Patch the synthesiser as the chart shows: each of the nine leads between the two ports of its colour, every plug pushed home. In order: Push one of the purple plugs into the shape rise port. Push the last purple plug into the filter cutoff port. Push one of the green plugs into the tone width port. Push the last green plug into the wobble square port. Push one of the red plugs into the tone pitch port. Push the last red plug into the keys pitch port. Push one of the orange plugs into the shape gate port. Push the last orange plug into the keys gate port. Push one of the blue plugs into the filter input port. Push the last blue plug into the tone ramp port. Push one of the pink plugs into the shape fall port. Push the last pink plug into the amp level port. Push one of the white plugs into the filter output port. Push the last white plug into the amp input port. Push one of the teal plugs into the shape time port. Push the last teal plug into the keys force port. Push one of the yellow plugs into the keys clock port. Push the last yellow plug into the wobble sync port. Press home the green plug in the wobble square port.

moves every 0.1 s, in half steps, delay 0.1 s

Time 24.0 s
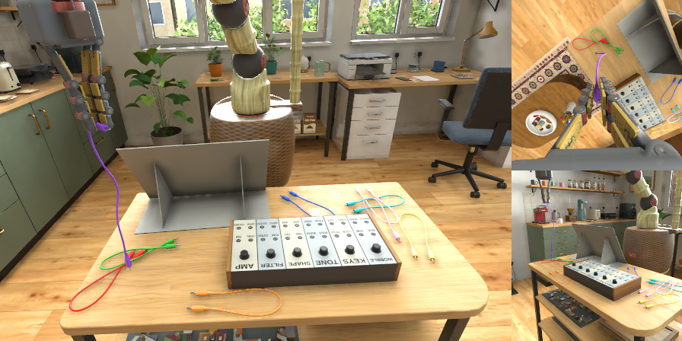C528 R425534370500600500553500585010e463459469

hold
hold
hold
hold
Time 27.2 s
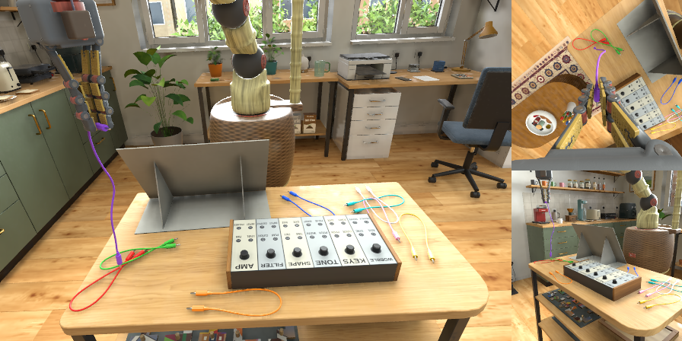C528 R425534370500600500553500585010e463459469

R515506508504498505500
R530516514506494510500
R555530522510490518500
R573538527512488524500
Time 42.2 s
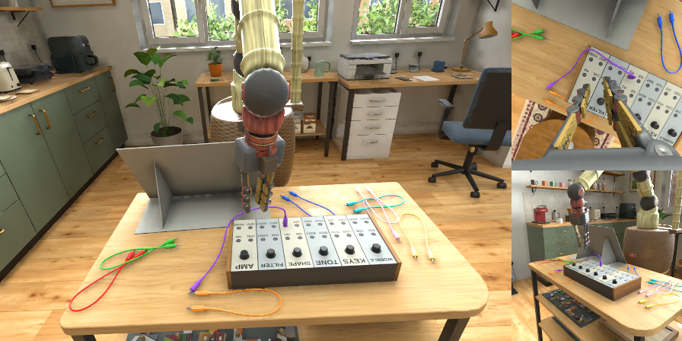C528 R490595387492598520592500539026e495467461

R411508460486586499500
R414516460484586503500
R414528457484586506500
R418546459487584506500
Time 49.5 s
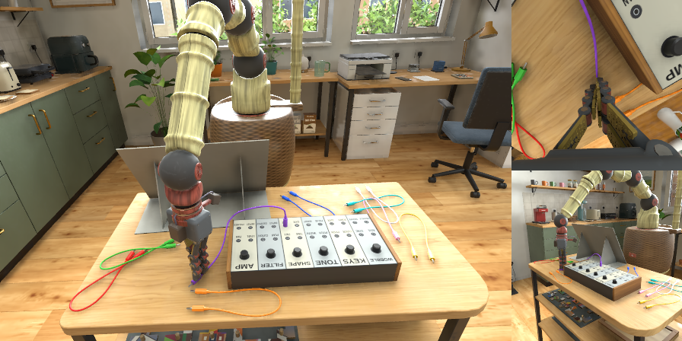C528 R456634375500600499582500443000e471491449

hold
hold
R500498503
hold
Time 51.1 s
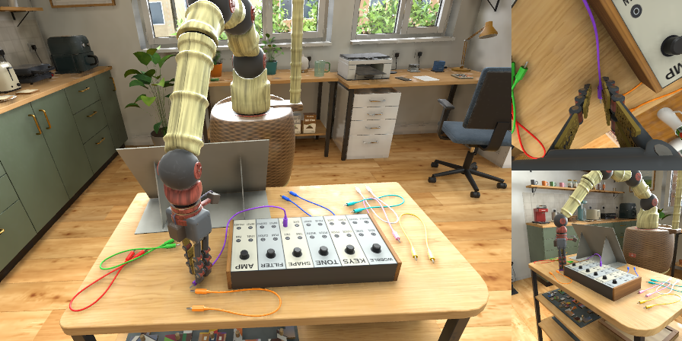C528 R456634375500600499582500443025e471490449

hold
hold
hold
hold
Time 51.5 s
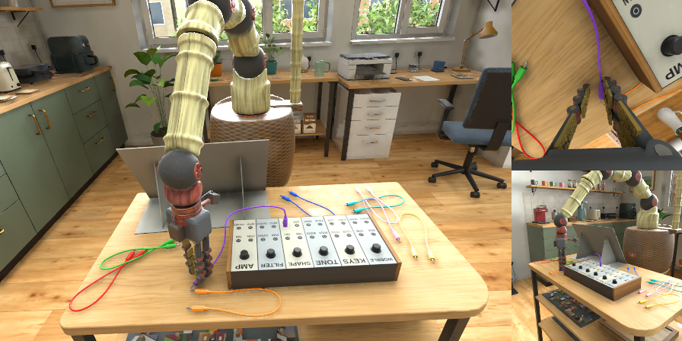C528 R456634375500600499582499443026e471490449

hold
hold
R501494504502500499500
R502488506
R501462504
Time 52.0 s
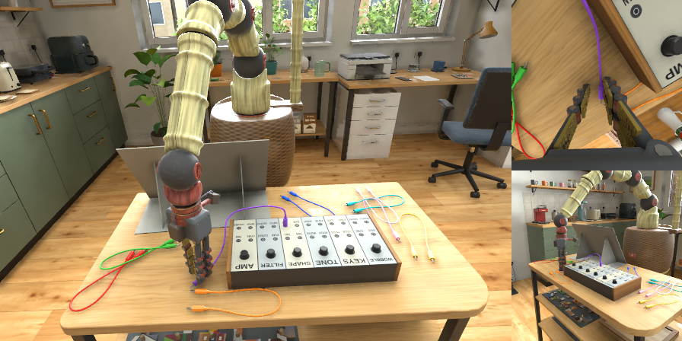C528 R456634375500600499582499443026e471490449

R503438503
R501424502
R501428502
R500442500
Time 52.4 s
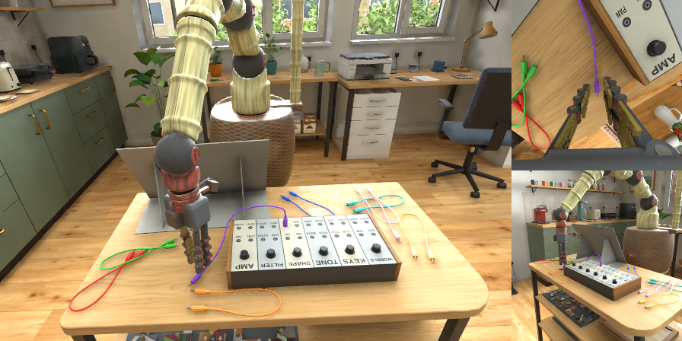C528 R456623376500600499582499443026e472483453

R500460500
R500480503
hold
hold
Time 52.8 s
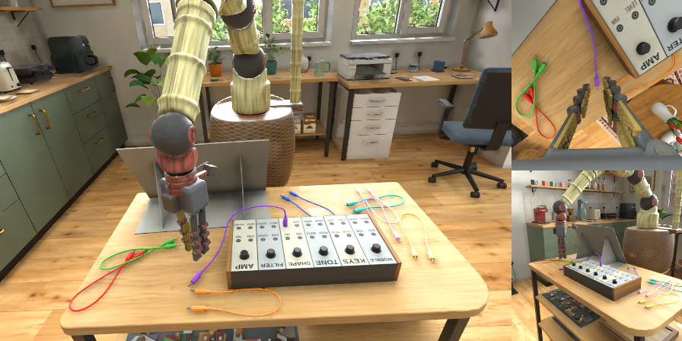C528 R456615376500600499582499443026e473478456

hold
R501510502500498500500
R500526500
R500550500501494502500
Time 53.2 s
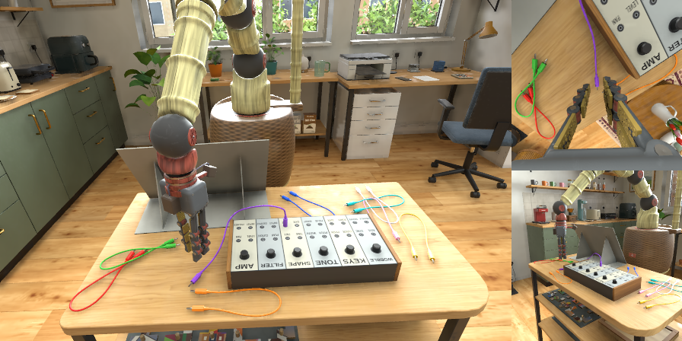C528 R456617376501600500583499444026e473479455

R499564498500492500500
R500568503500494500500
R500560503
R501544502
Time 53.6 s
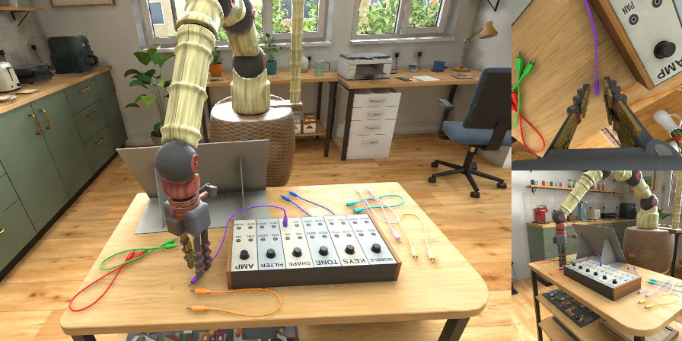C528 R456630375500600501585500447026e472487451

R503530503
R500512500
hold
R500502503
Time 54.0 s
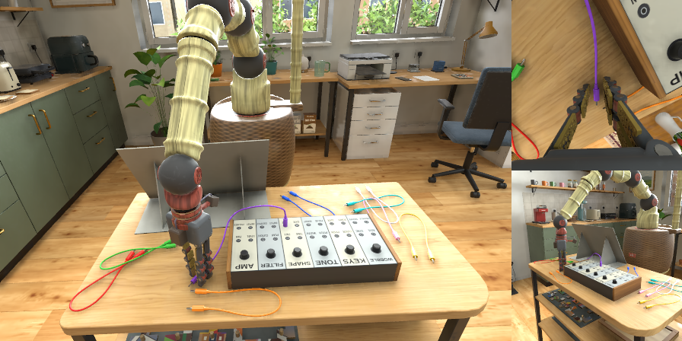C528 R456636375500600500585500447026e471492449

hold
R500502503500500500481
hold
hold
hold
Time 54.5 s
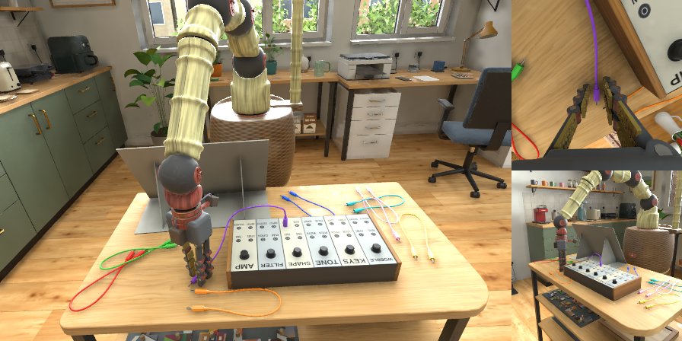C528 R456636375500600500585500447024e471492449

hold
hold
hold
hold
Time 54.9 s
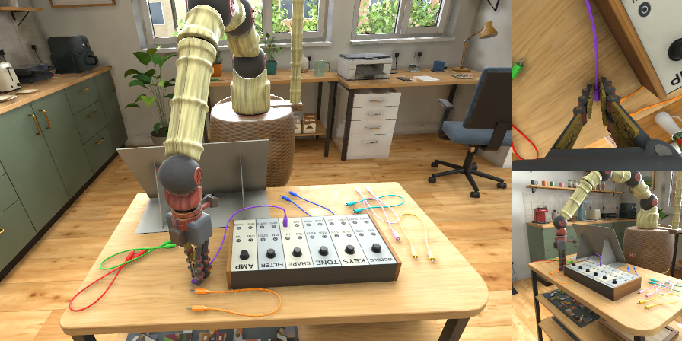C528 R456636375500600500585500447011e471492448

hold
R501498504501500502504
hold
hold
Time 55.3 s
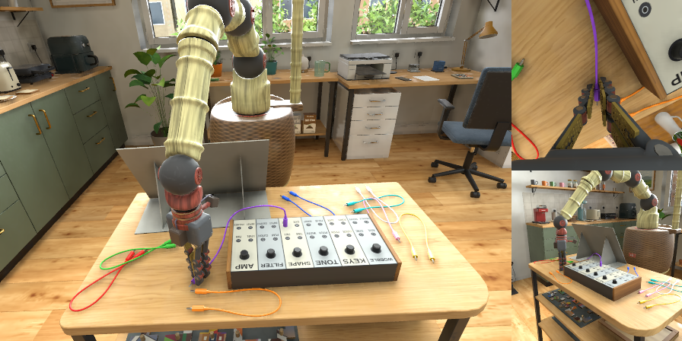C528 R456636375500600500585500447010e471492448

hold
hold
R500498503
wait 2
R500482503
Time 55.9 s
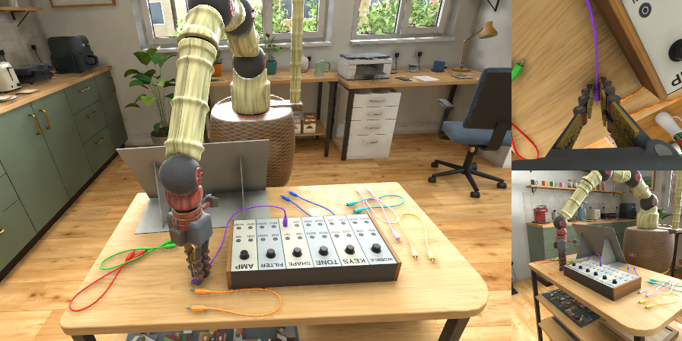C528 R456636375500600500585500448010e471492448

R500462503
R503434500502502499500
R508414504505504496500
R518400506509510492500
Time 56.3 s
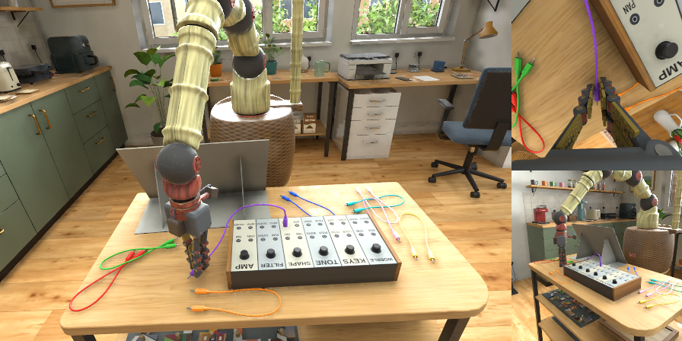C528 R456627376500600501585500447010e472488451

R528396508515516490500
R536394512521522485500
R544396512526526478500
R555400516532536470500
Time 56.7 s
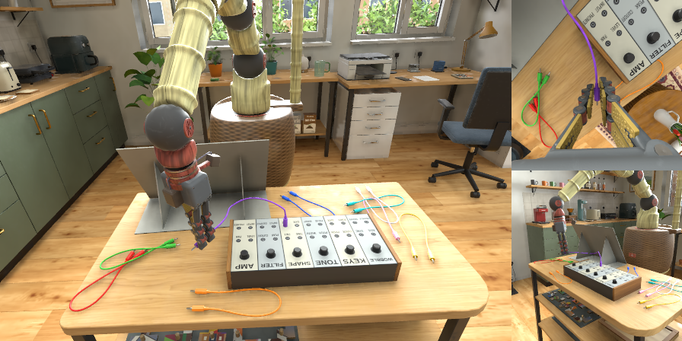C528 R462606378509599511577500436010e473478455

R568412521536544462500
R573438525538550452500
R576460528536554443500
R572482533532558439500
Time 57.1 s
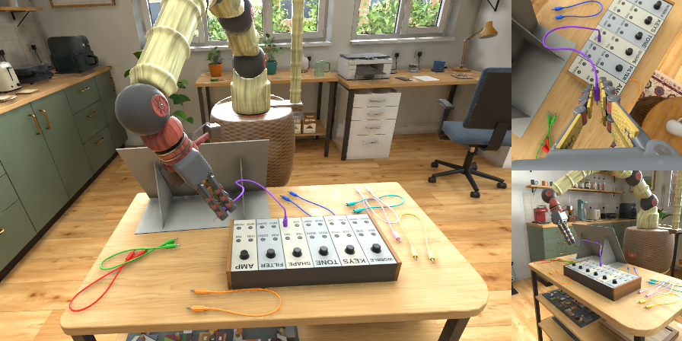C528 R476591382542587526553500415010e470478454

R568496534525558437500
R564518535518554438500
R558536535511550441500
R545554525506538458500
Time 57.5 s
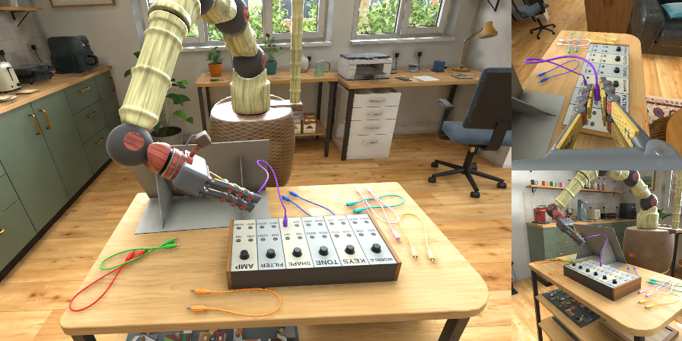C528 R490593389582556514517500401010e461483454

R533566517502524475500
R525566508
R518562506500504497500
R513548502500502500500
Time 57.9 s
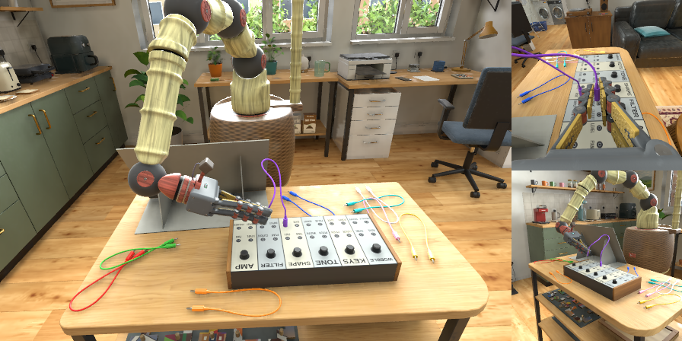C528 R496605391591541503503500400010e457494452

R511538504
R508520504
hold
hold
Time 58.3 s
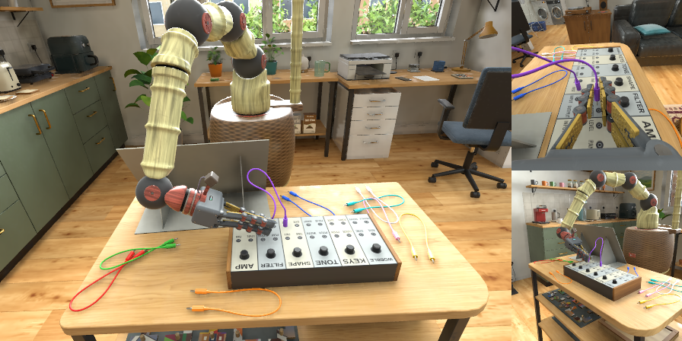C528 R498613391591541502502500400010e457501449

hold
hold
R500504500
R499510498
R500514500
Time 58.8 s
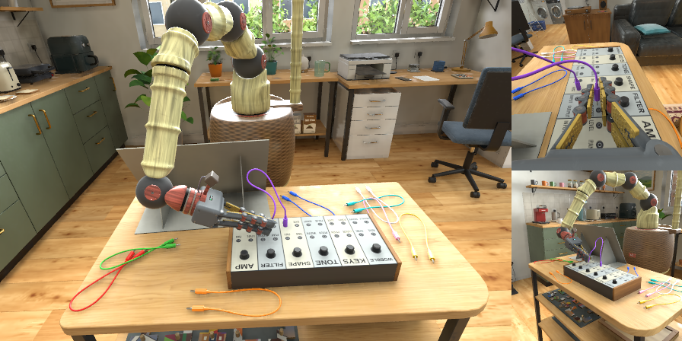C528 R498614391591541502502500400010e457501449

R500510500
R501504502
hold
hold
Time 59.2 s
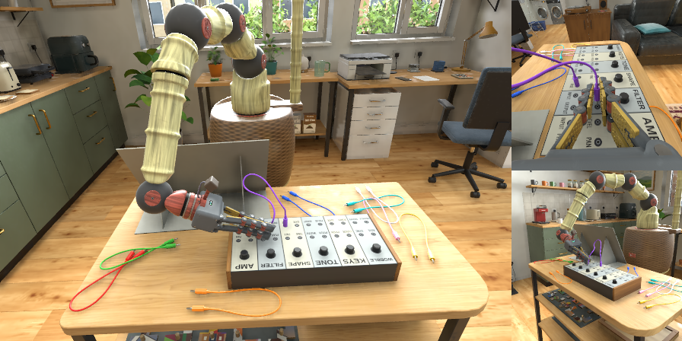C528 R498616391591541502502500400010e456503448

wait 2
R500500503
R500502503
R498504501
R497506503
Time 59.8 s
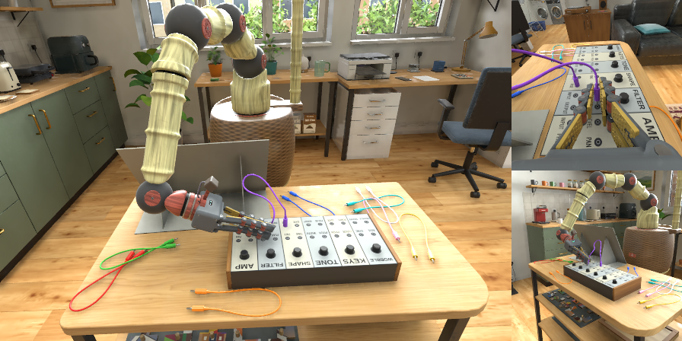C528 R498616391591540502502500400010e456503448

R497506503500500506500
R494506502499502511500
R493506504500502521500
R493506504499500530500
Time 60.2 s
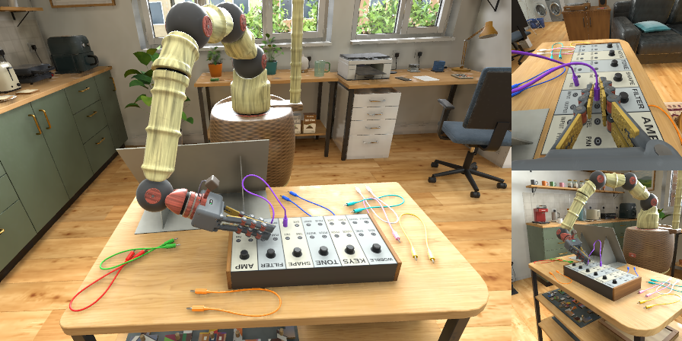C528 R497616391590544501501500400011e456503448

R495506504500498534500
R498506504500500534500
R497506505500500534500
R497502505500500534500
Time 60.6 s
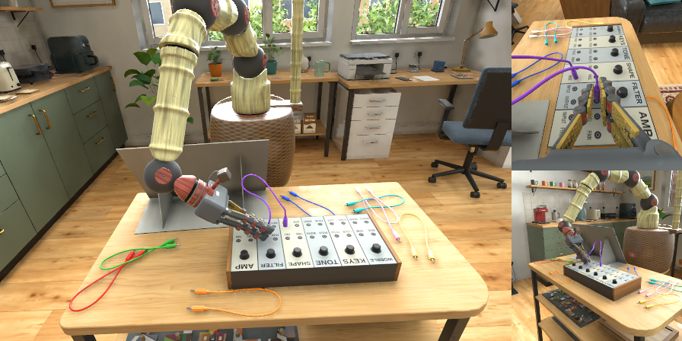C528 R497617391578562501501500400011e461492451

R495500507500500534500
R497500505500500534500
R497500505501498533500
R497500505501498533500
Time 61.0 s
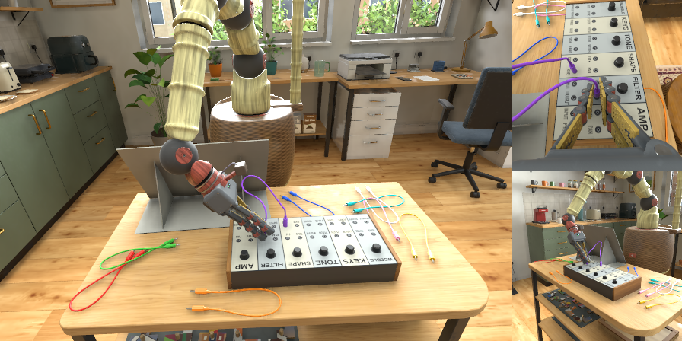C528 R497617391562579500501499400011e469482455

R497500505501500533500
R497498505500500531500
R497498505500500521500
R497496505
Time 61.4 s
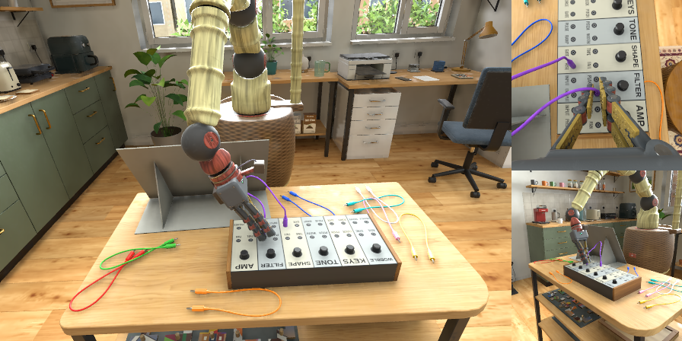C528 R497617391544590500502500400011e477475458

hold
R494496505501500502500
R494496505501500502500
R494502505502500496500
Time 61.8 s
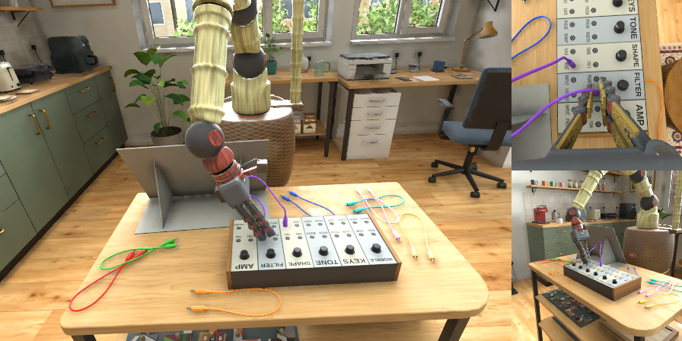C528 R497617391543590500501499400011e478474458

R494508505501500489500
R494512505501500489500
R497514505
R498514504502500499500
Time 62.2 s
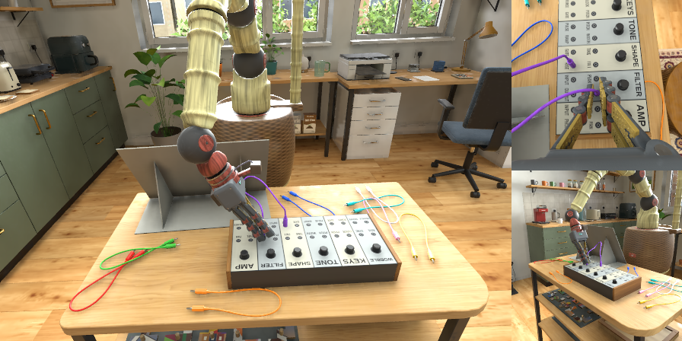C528 R497618391549587500501499400011e475477457

R500514506
R500514506502500499500
R498510504500500497500
R498512504
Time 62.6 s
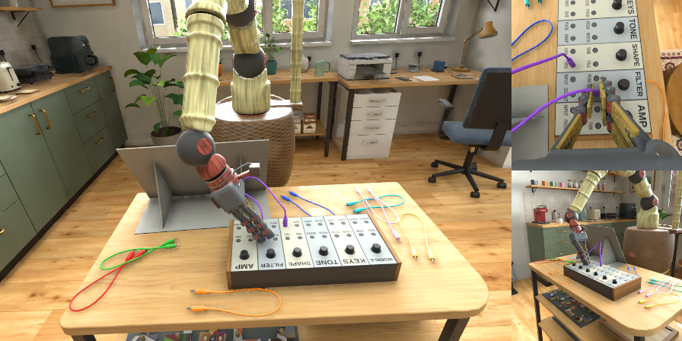C528 R497619391550587500501500400011e475478456

R498512504500500497500
hold
R498514504502500499500
hold
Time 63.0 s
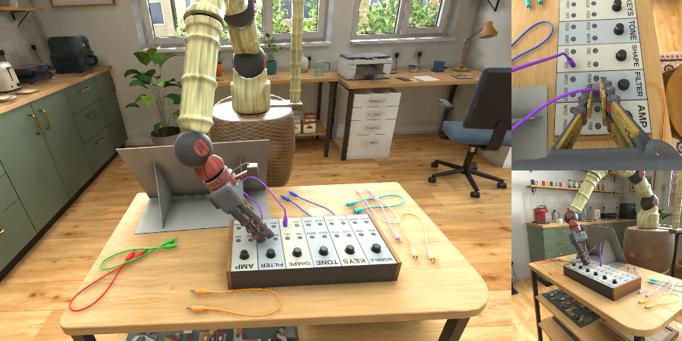C528 R496619391552586500502499400011e474479456

hold
R501504507503500500510
R504496507503500500507
R505494509
hold
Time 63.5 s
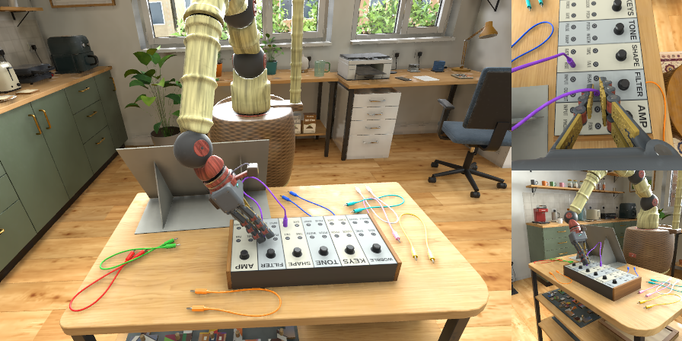C528 R496619391552586501502500400011e474479456

R502494509
hold
hold
hold
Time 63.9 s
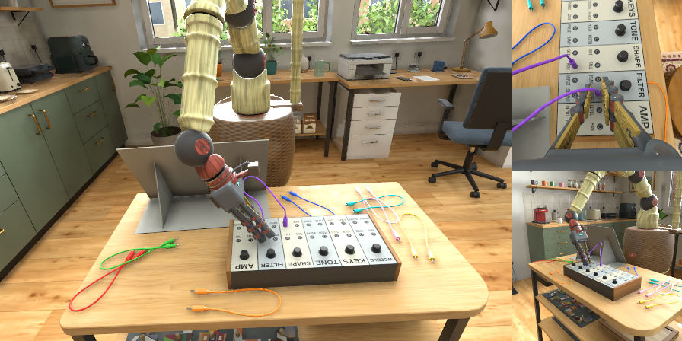C528 R497619392552586501502500400018e474478456

hold
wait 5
R496492498499500508500
R493488495500500516500
R496486495
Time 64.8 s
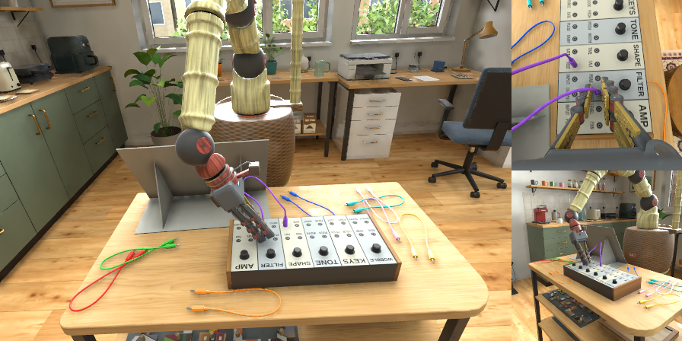C528 R496619391550587501502500400018e475477457

hold
hold
hold
R500498503498500501489
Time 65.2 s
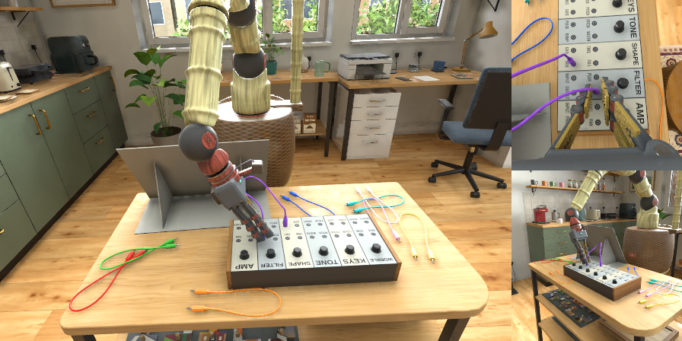C528 R496617391546589501502501400018e476476457

hold
R500496503500500500500
hold
hold
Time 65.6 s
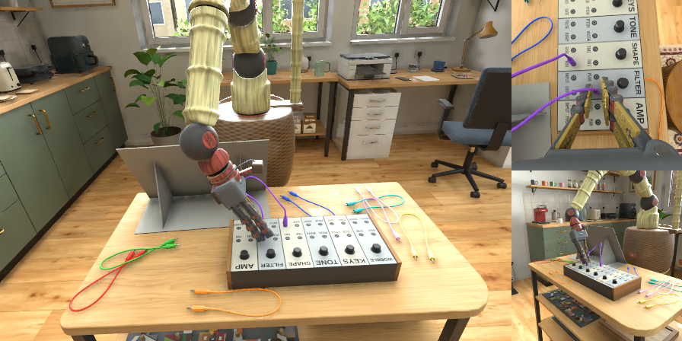C528 R496617391545589501502500400017e476475457

hold
hold
hold
hold
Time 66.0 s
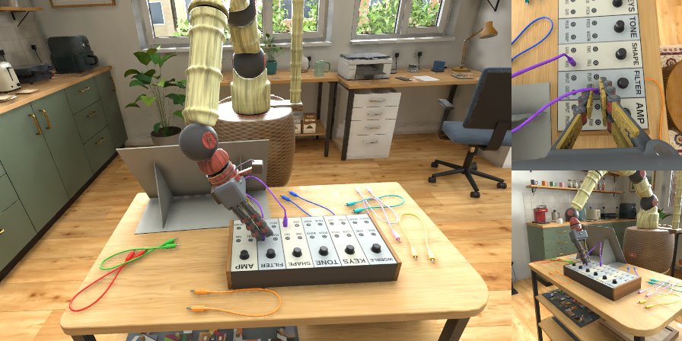C528 R496617391546589501502501400011e476475457

hold
R500500503
R500506503
R500510503
R501514504500500503500
R501514504
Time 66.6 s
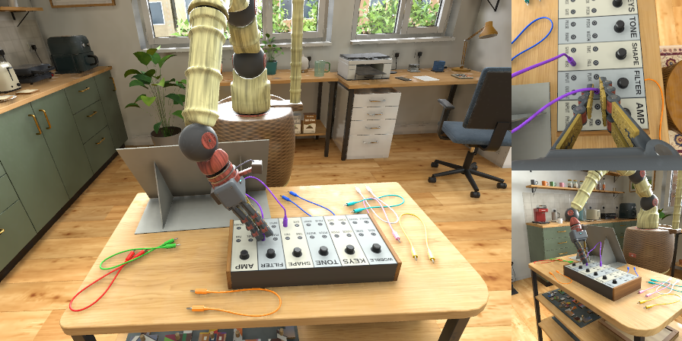C528 R496617391546589501502500400011e476476457

R501516504501500502500
R500516503502500499500
R500516503500500497500
hold
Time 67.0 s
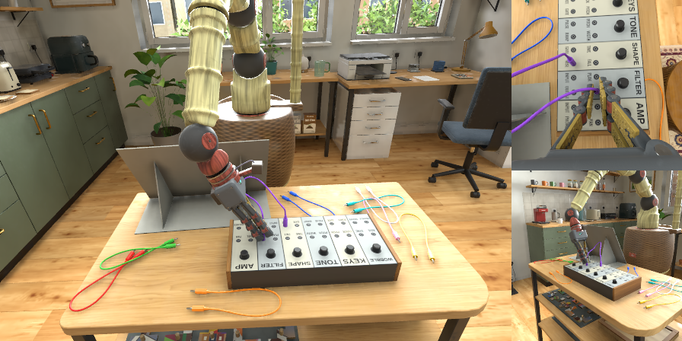C528 R496618391546589501502501400011e476476457

R500514503500500500500
hold
hold
R501506507498500501515
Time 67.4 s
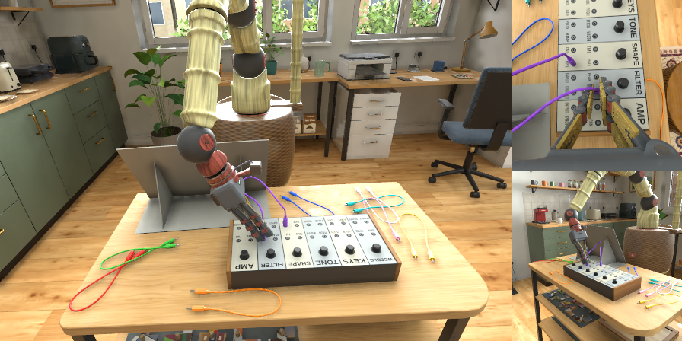C528 R496618391547588502502501400011e475477456

R502498509
R502496509
hold
hold
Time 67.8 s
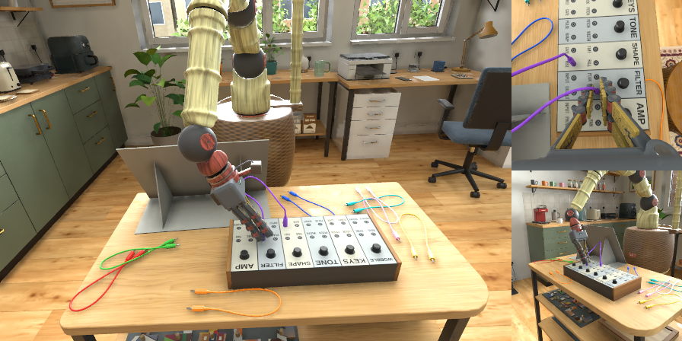C528 R496618391547588501502500400014e476476457

R498494504
R488494502
R477494501
R466490500
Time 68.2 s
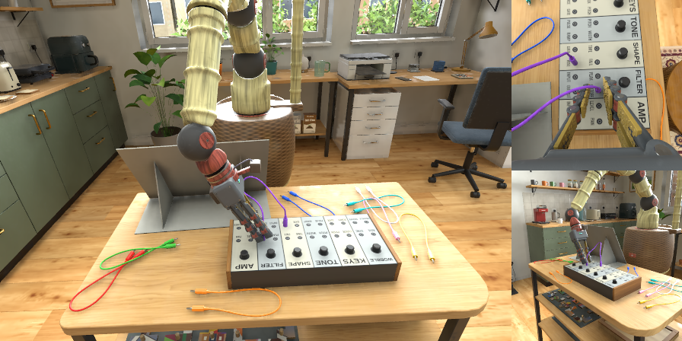C528 R495617391547588501502500400026e475475458

R462488501
R473490502
hold
hold
